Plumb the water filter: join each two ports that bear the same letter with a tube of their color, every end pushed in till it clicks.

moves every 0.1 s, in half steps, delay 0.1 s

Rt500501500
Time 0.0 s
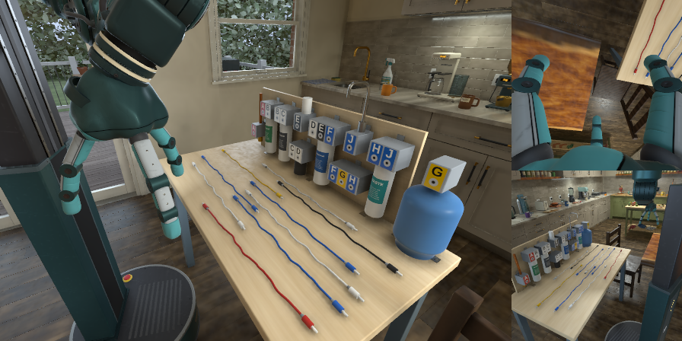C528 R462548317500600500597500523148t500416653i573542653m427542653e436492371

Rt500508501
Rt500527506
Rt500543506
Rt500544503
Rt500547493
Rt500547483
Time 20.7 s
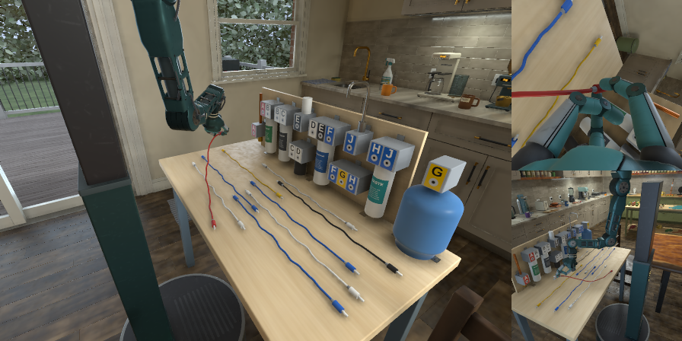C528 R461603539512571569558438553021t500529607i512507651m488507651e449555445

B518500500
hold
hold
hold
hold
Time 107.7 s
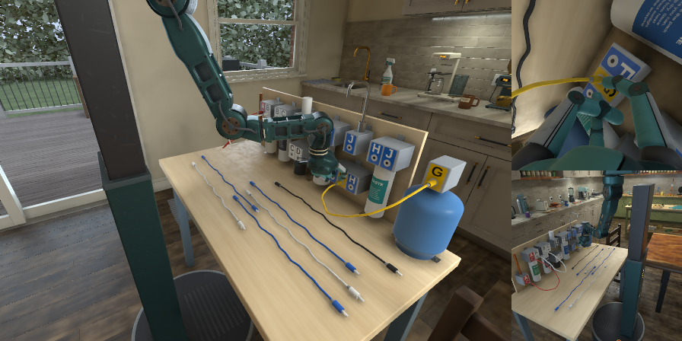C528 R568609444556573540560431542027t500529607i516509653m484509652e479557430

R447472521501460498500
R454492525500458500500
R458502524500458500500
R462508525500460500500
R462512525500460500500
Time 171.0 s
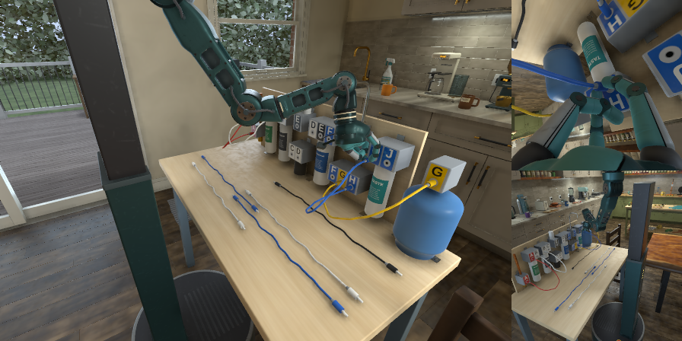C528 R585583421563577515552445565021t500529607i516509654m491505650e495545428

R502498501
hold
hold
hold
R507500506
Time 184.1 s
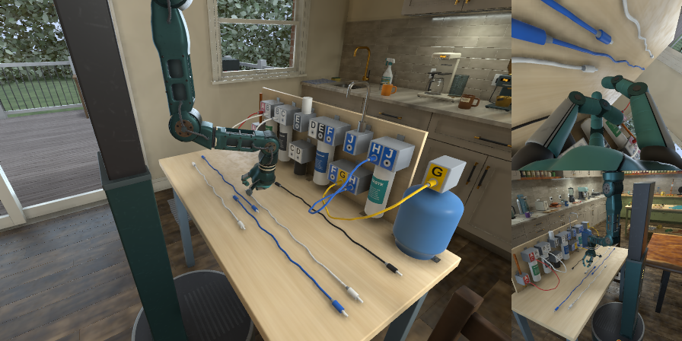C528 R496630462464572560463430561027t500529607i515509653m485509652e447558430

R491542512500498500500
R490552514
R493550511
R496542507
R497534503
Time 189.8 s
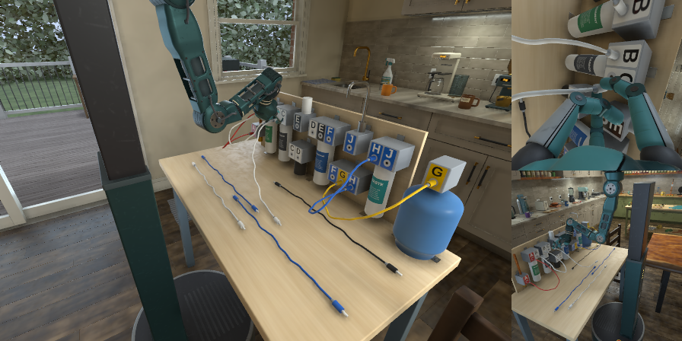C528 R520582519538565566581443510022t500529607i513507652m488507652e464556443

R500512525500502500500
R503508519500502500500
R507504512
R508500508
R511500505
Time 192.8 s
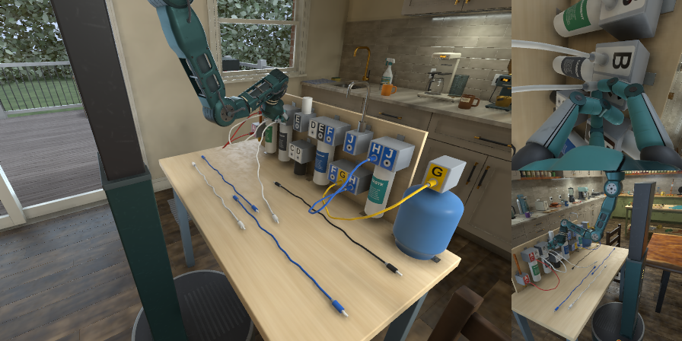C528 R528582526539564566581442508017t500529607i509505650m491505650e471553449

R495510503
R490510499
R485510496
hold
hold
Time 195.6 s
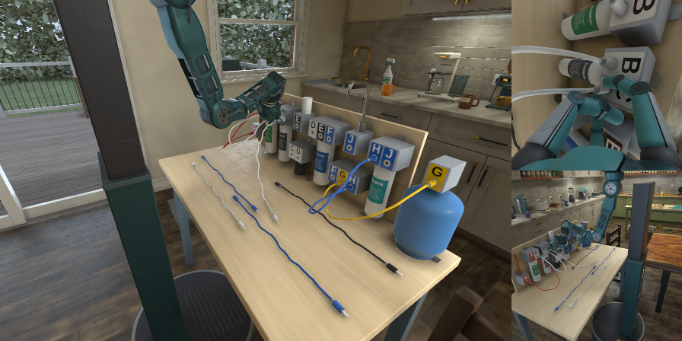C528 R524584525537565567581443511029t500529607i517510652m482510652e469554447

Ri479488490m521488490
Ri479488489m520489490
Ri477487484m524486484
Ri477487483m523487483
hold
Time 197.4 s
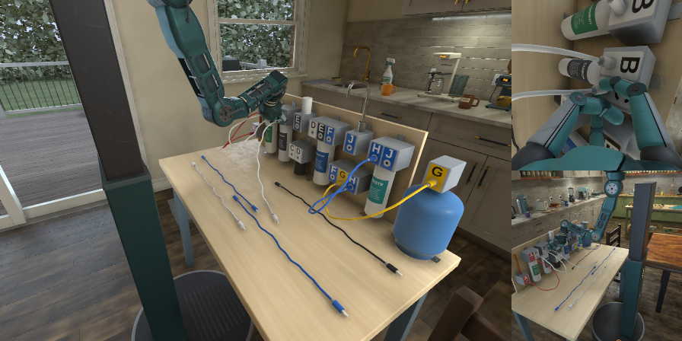C528 R526584526536566566582444511021t500529607i512507650m488507651e471553450

R519498515
R519500515
R521502514
R522502512
R522502510
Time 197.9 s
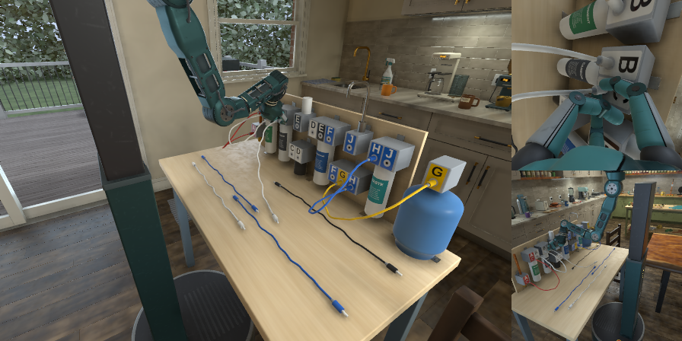C528 R526584526536566566582444511021t500529607i512507650m488507651e471553450

R522500512
hold
R514498510
R507498506
R501500502
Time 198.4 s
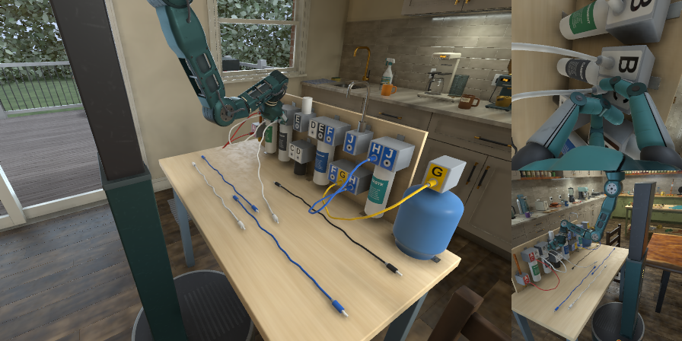C528 R526584526537565566582443511022t500529607i512507650m488507651e471553449

R496500499
R497498497
hold
hold
Ri495497497m505497497
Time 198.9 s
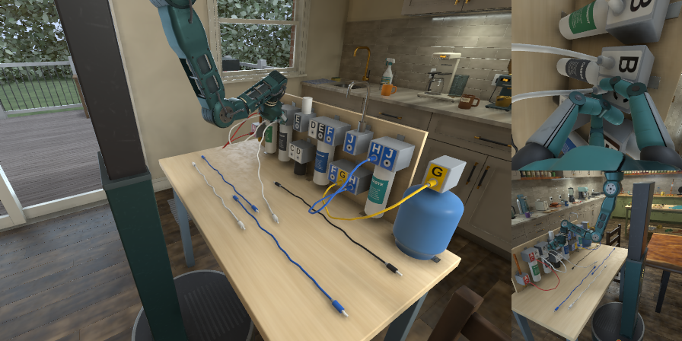C528 R526584526537565566581443511022t500529607i512507650m487507651e470553448

Ri507504500m493504500
Ri510506499m490506499
Ri510506498m490506498
Ri503502500m497502500
Ri497498502m503498502
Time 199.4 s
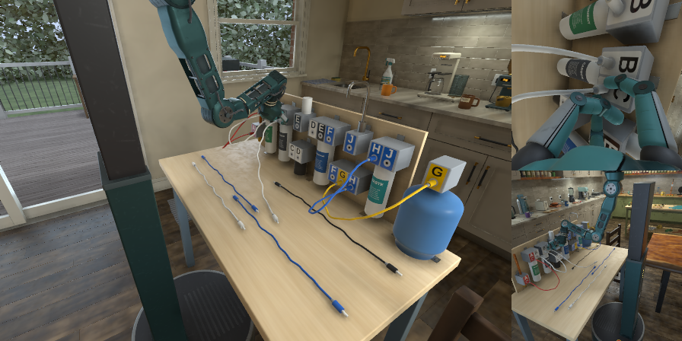C528 R525584526537565567581443511036t500529607i521512649m478513650e470554448

Ri494497503m506497502
Rm505497502
hold
Rm502499500
hold
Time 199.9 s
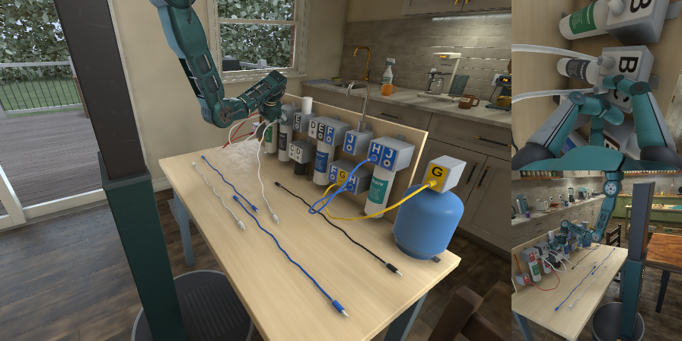C528 R525584526537565567581443511028t500529607i516509652m484509652e470554448

hold
R497478481
R492458459498504499500
R488460435497516497500
R484478419495528495500
R482492412493536494500
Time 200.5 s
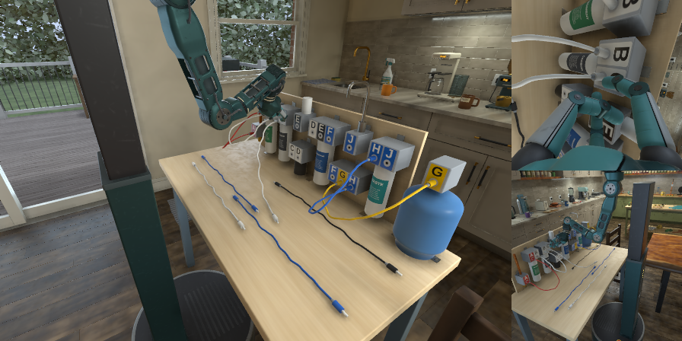C528 R523577514545566561581442504027t500529607i516509652m484509652e464556442

R484500413493540494500
R484510419493540496500
R486516426491538496500
R487522432488538497500
R488528437488540497500
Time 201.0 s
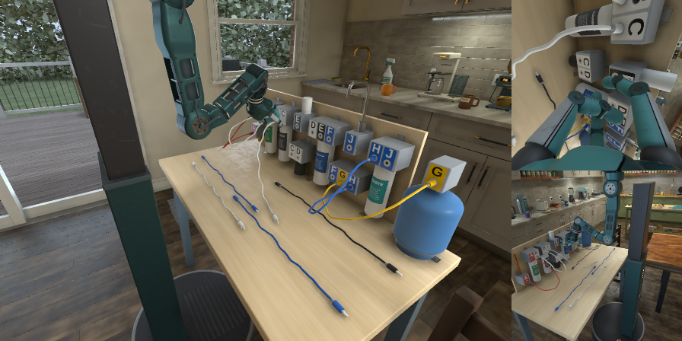C528 R520580492564567537576438481027t500529607i516509652m484509652e449558431

R489534441490540499500
R488538445490538499500
R489540447487538501500
R490542450487538501500
R492544450489538503500
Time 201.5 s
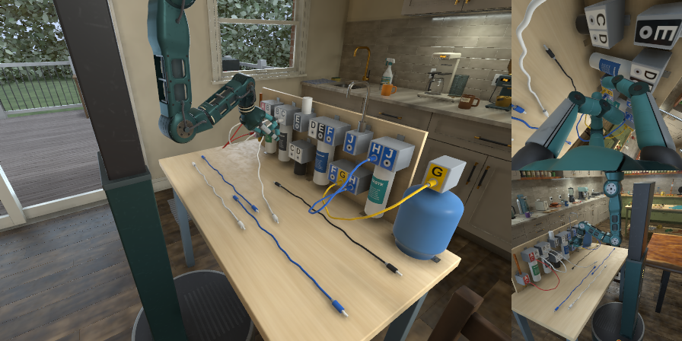C528 R517588478572569509567435464027t500529607i516509652m484509652e442557424

R492546450489538503500
R492546450488538505500
R494546451488538505500
R497548450490538506500
R497550448490538506500
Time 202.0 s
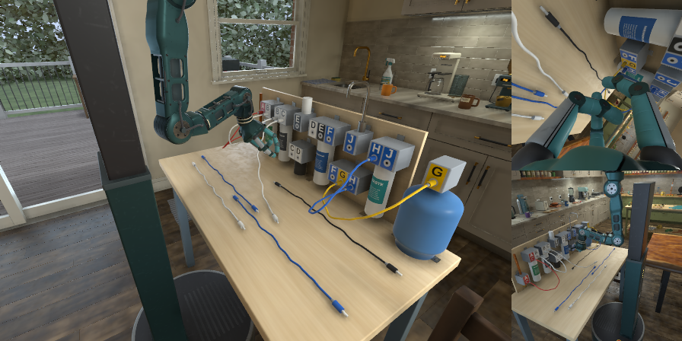C528 R516600465567571478554433450027t500529607i516509652m484509652e441557422

R498552446490538508500
R500552446492538508500
R502554445492538508500
R503554443492538508500
R503554443494538509500
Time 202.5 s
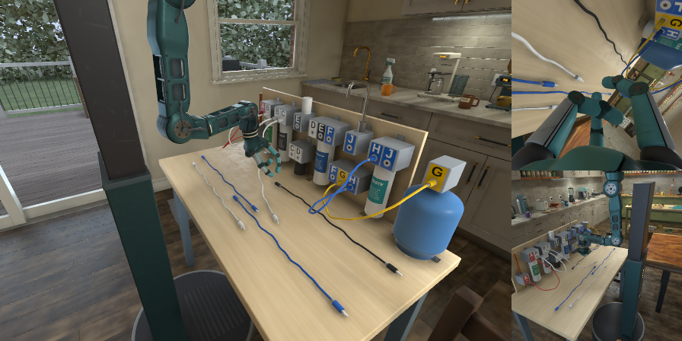C528 R515614450550572451540431439027t500529607i516509652m484509652e443558426

R504554445494538509500
R503552449496536509500
R504546453496532507500
R503536464497524505500
R501524473497516505500
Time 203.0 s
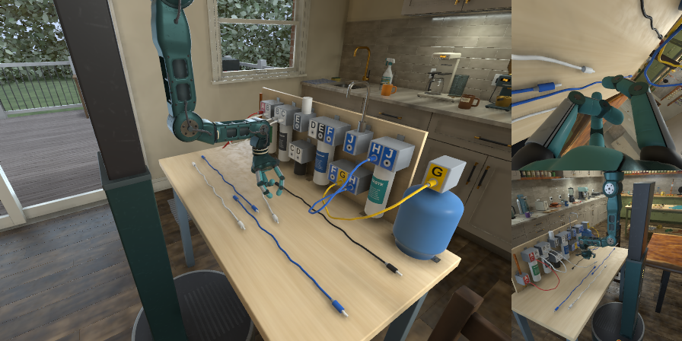C528 R515627436526572436524430432027t500529607i516509652m484509652e449558430

R502512486499510504500
R500506494
hold
hold
hold
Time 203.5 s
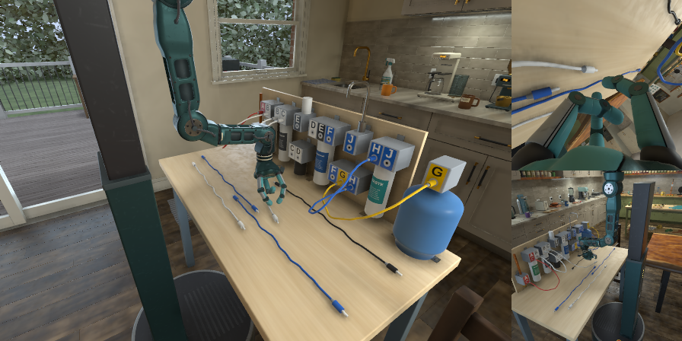C528 R515630433521572434522430432027t500529607i516509652m484509652e450558431

R502522492
R504542485
R502552484
R503550488
R502544492
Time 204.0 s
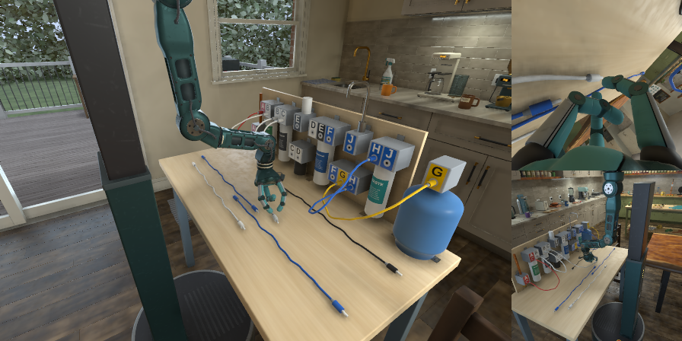C528 R516639430521572433522430432027t500529607i516509652m484509652e453558432

R502534494
R501518498
hold
Ri499500501
Rm502499501
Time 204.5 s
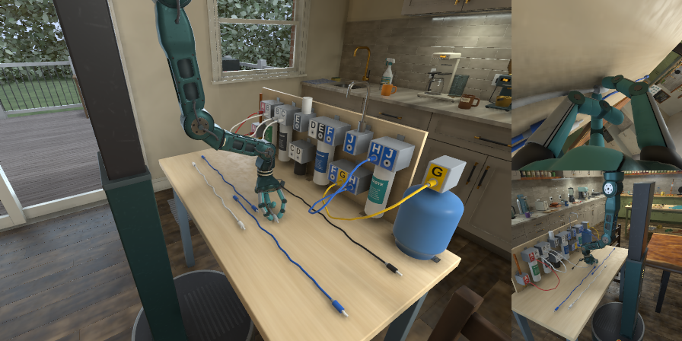C528 R516644429521572433522430432027t500529607i516509652m484509652e455558433

Ri499499501
Ri494497501m511493499
Ri478487487m523487486
Ri477487486
R501506498502502501500i480488486m520488486
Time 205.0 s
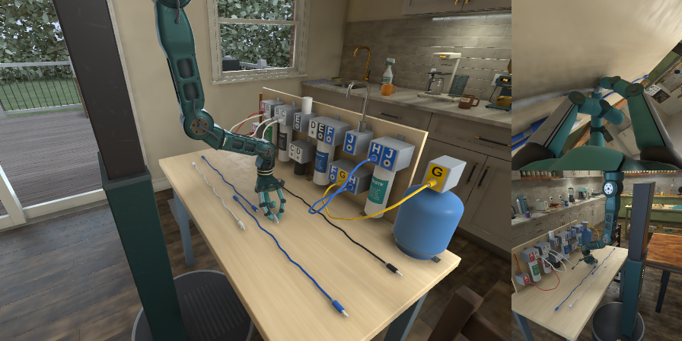C528 R516643429521571433521430432022t500529607i512507653m487507653e455558433

Rm518489488
Ri481489487m518488488
Ri482489488m518488488
hold
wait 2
R499478504502498501500
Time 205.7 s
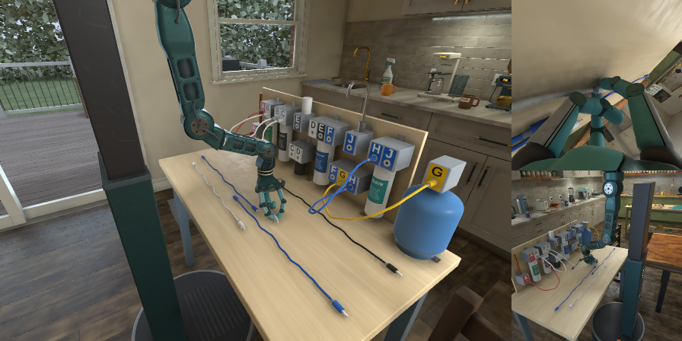C528 R516643429521571433521430432022t500529607i512507652m487507652e455558433

R500450508502494501500
R505436522501482498500
R507440535501470498500
R511446544501464498500
R513448547501462498500
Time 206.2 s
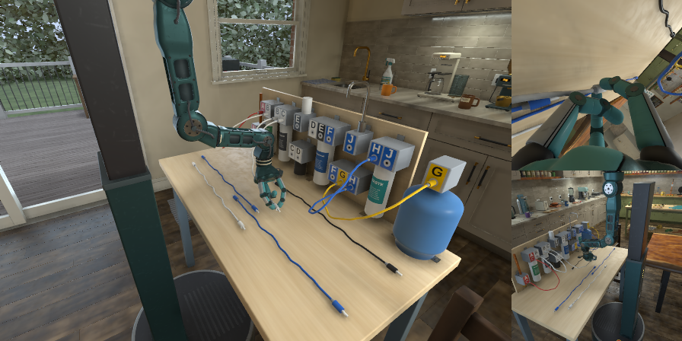C528 R518630436534572439532431436022t500529607i512507652m487507652e448558430

R513452547501462498500
R513456547502462499500
R513462545502462499500
R514466543502462499500
R514472541503462497500
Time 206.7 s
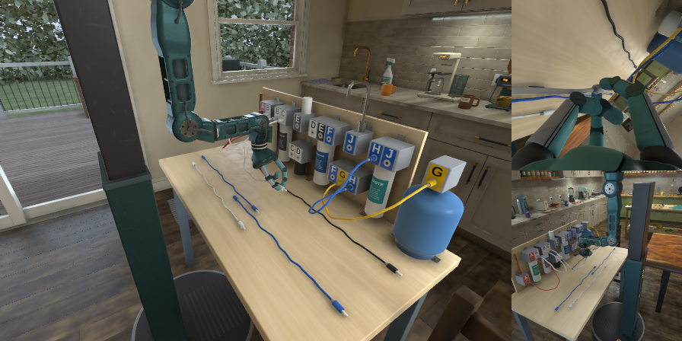C528 R522620447551572454550431447022t500529607i512507652m487507652e446558429

R515476539505462497500
R515482537504462499500
R515486537504462501500
R516492535504462499500
R516494535504462499500
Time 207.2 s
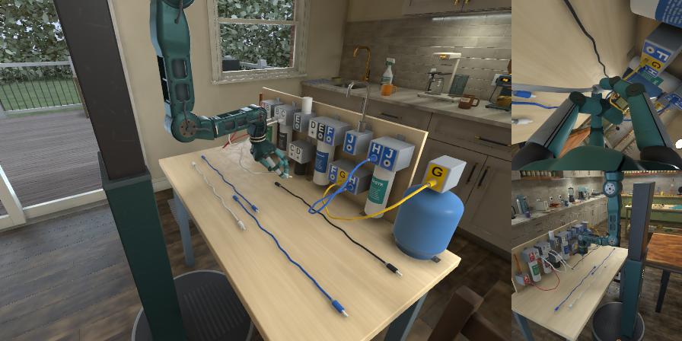C528 R526614458564573477564432465022t500529607i512507652m487507652e445558428

R516496535506462500500
R515496537506462502500
R515498539506462502500
R512498540504464501500
R509500546504462501500
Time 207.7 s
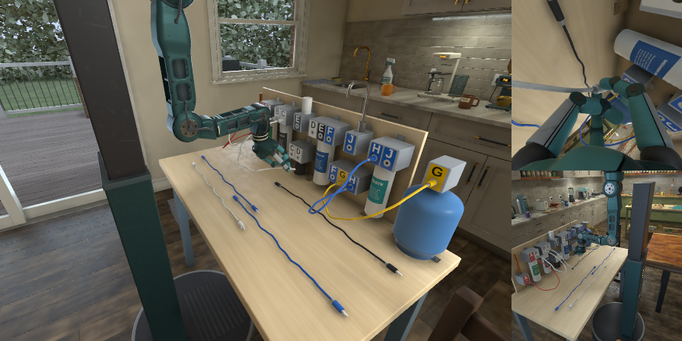C528 R530614468568574503573433485022t500529607i512507652m487507652e448558430

R508498550504462501500
R506498555504462501500
R503498559503462503500
R502498565503462503500
R501498566503462503500
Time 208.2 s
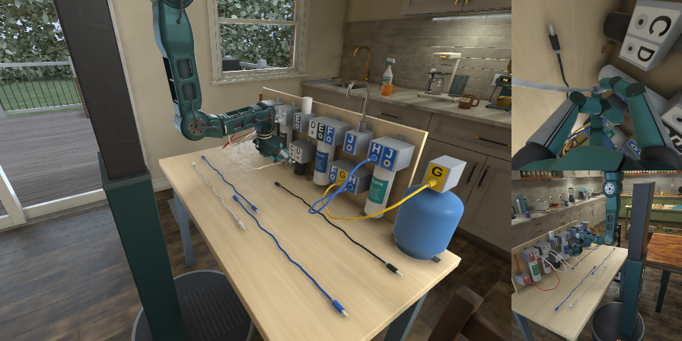C528 R531613483562574527575434508022t500529607i512507652m487507652e454558434

R500498564502466501500
R497498557502470501500
R497500545502476501500
R498500532501482502500
R499498518502490501500
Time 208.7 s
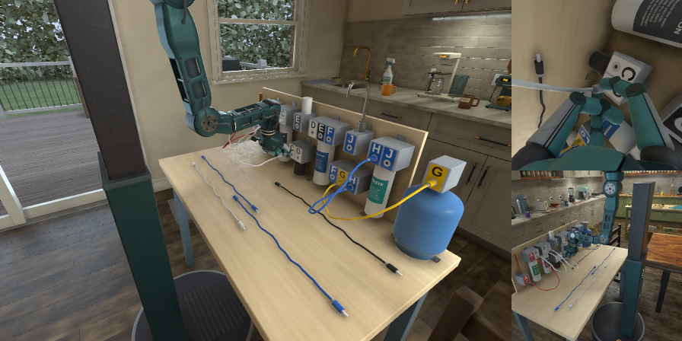C528 R530613498551574544571435527022t500529607i512507652m487507652e460557439

R500500506500496500500
R500500500
hold
hold
R500500500
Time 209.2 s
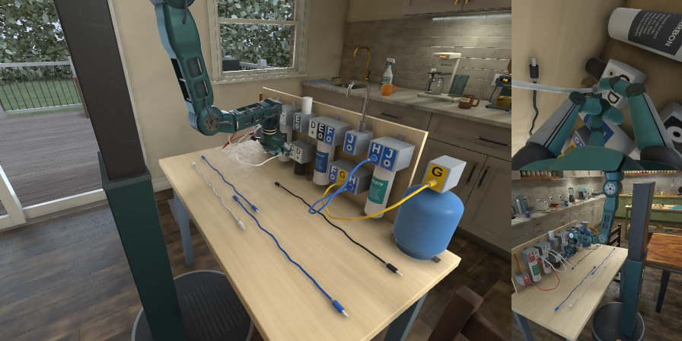C528 R530613499550574545570435529022t500529607i512507652m487507652e461557439

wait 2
R500506508
R498514514501502498500
R499522520503502497500
R500524523503502497500
R503518521503502497500
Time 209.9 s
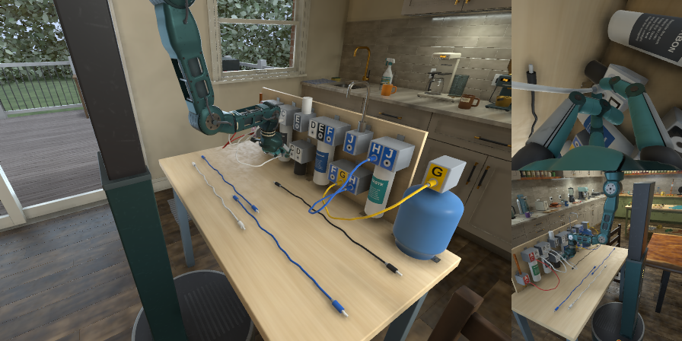C528 R530617503552572546569433527022t500529607i512507652m487507652e461556441

R504512518
R508506510
R511502507
R511500507
R511500507
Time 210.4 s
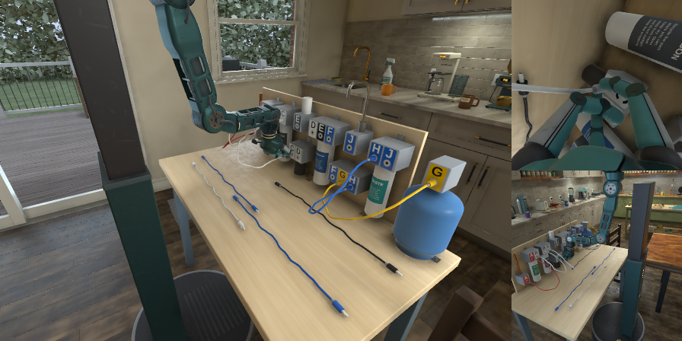C528 R532618506553571546569432526022t500529607i512507652m487507652e464556443

R509500504
R507500504
hold
hold
hold
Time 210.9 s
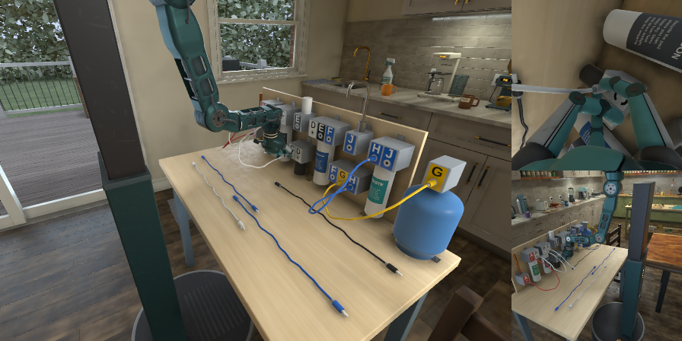C528 R533619507553572546569432526022t500529607i512507652m487507652e465555444

hold
R509500504
R516500508
R522498512
R525498515
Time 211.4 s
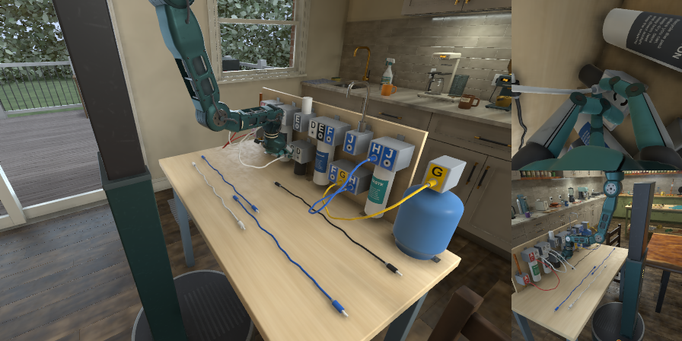C528 R535618508552572546569433527022t500529607i512507652m487507652e467555445

R525500517
R528498518
R526496517
R526494517
R525496517
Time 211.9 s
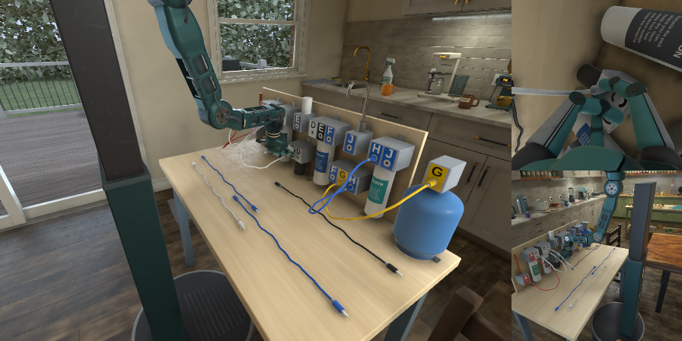C528 R536618509552572546569433527021t500529607i511506651m487508652e469554447

R522498518
R517500513
R518502511
R520500509
R521498508
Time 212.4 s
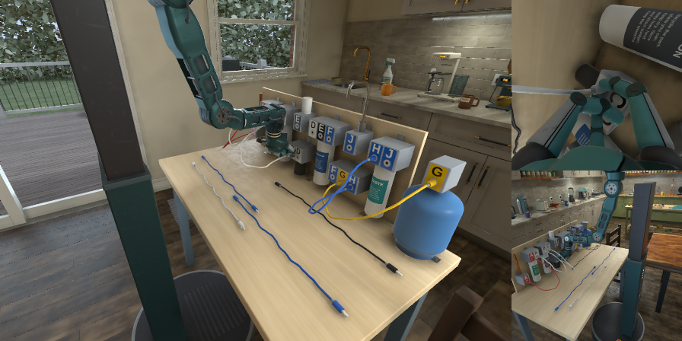C528 R536619509552572546569433527021t500529607i511507651m487507652e469554447

R520498509
R518498511
R513498507
R507498504
R502498501
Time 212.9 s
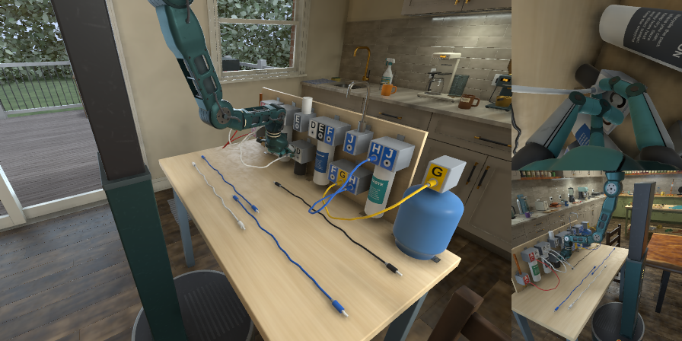C528 R536619509552572546569433527022t500529607i511507651m487508652e468554446

R498498499
R499498498
hold
hold
Ri509505499m497502500
Ri512507498m495503500
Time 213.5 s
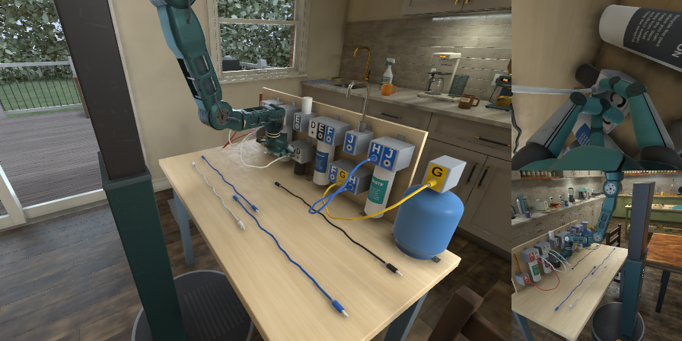C528 R536619509553572546569433526023t500529607i512507651m487508652e468555446

Rm494503500
Ri507504500m496502500
Ri498499502m501500500
Ri494497503
Ri493496502
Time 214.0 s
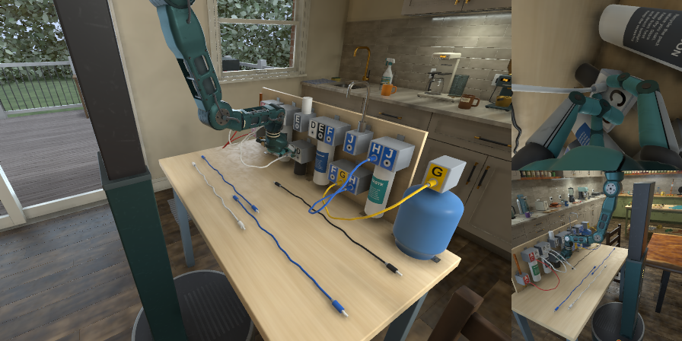C528 R536618509553571546569432526032t500529607i520512651m483510652e467555446

hold
Rm501499501
hold
hold
hold
R490474491
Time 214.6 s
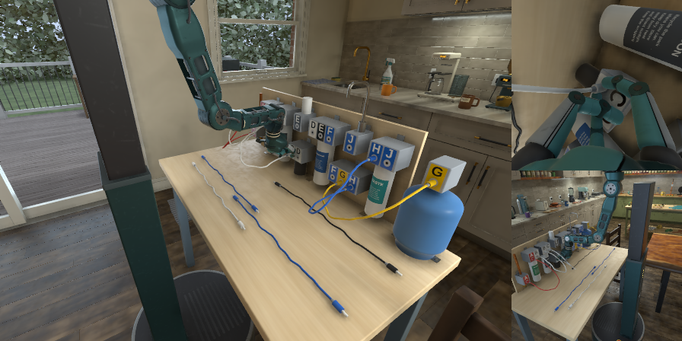C528 R536618509553572546569432526027t500529607i516509652m484509653e467555446

R476448479500496500500
R451438466502486499500
R426444460504474499500
R410450456506464502500
R403454458506460502500
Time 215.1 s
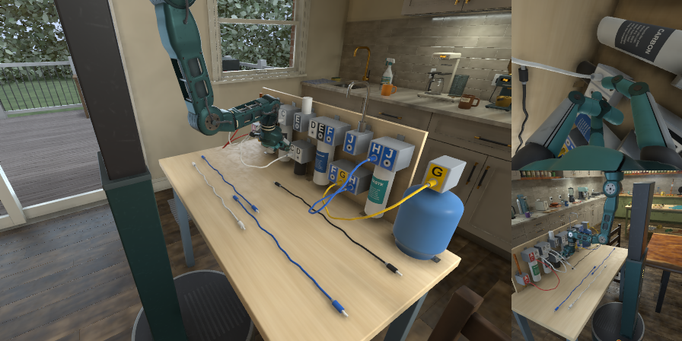C528 R524606502547571553565432534027t500529607i516509652m485509653e455558435

R402460464506460502500
R400466472504460501500
R401472484504460501500
R401480499502460501500
R400490517500458500500
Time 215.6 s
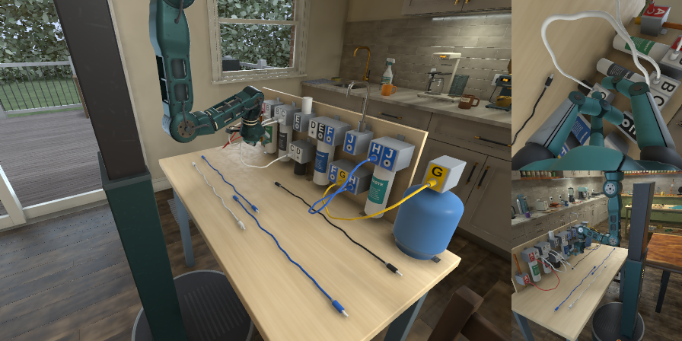C528 R499597495524569569551431551027t500529607i516509652m485509653e441557424

R400500534499458498500
R402514543499460496500
R405526547498460493500
R407538548498460493500
R409546548498460493500
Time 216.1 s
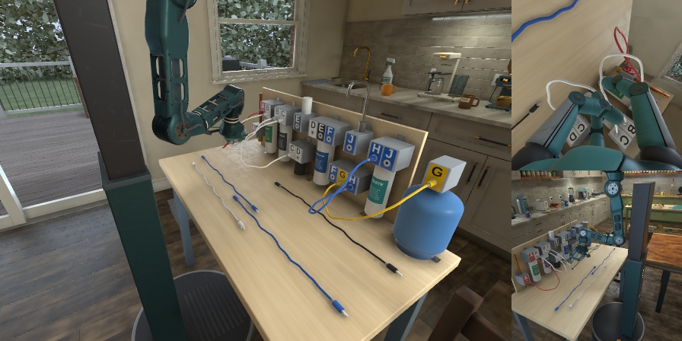C528 R472600504501570572526430567027t500529607i516509652m485509653e442557419

R411552547498462491500
R413556548500462492500
R415558548500462492500
R416558546500462492500
R413556548501462490500
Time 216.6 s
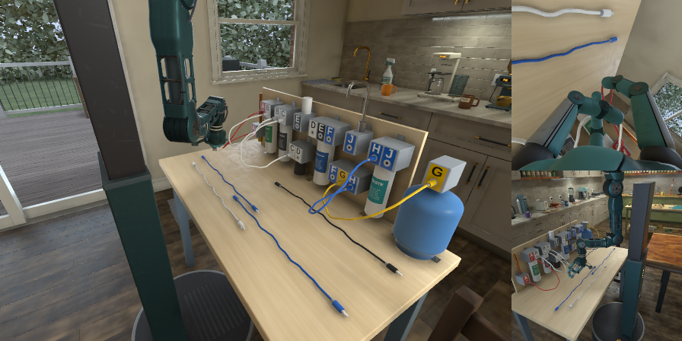C528 R449614516483571568497430571027t500529607i516509652m485509653e448558426

R416556546503462490500
R420552543502464492500
R430546538502470492500
R444536531502476494500
R461526521501482496500
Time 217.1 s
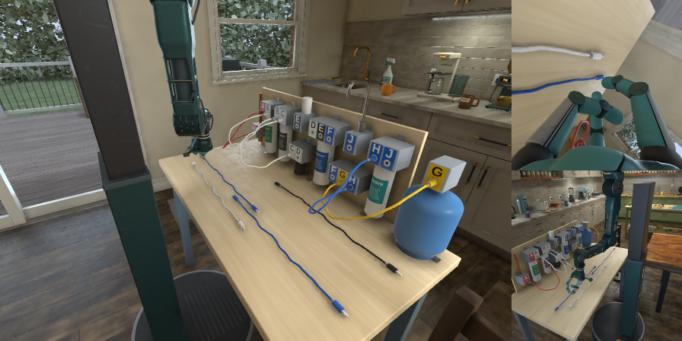C528 R428627527469572562470430565027t500529607i516509652m485509653e448557440

R479514511501490498500
R491506504
hold
hold
R494522507500498500500
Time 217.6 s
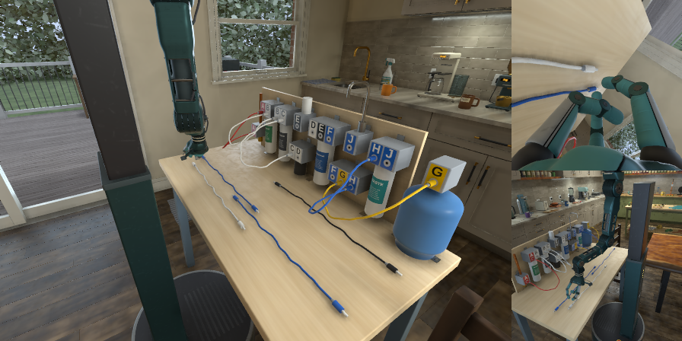C528 R424630529466572561465430563027t500529607i516509652m485509653e447557443

R490542514
R488554515500498500500
R491552512
R494544507
R499532502
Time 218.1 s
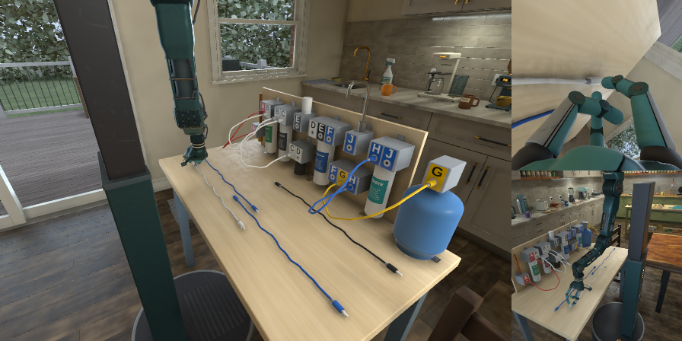C528 R422641532465572560464430562027t500529607i516509652m485509653e445555452

R500518500
hold
hold
Rm499500500
Ri490494499m498501500
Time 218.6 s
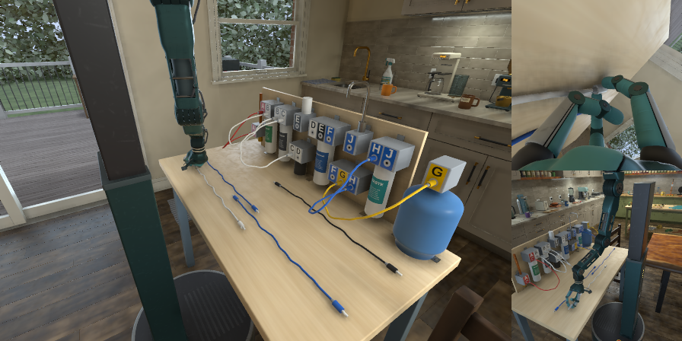C528 R421644533465571561464430562027t500529607i516509652m485509652e445555454

Ri481489490m506496500
Ri477487486m520488490
hold
Ri483490488
hold
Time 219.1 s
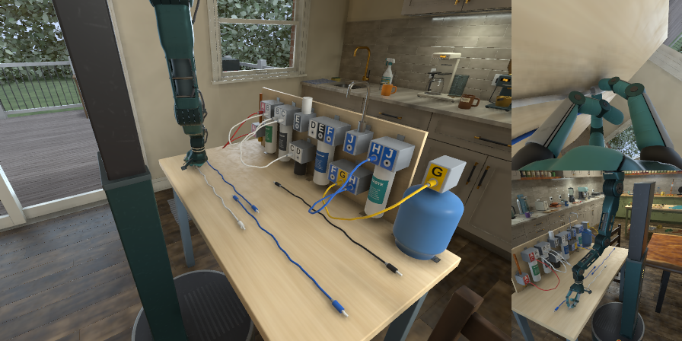C528 R421643533465571561464430562022t500529607i511506651m486508653e445555454

Ri484490489m519489488
hold
Rm520489488
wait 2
R506478493
R513450489496504501500
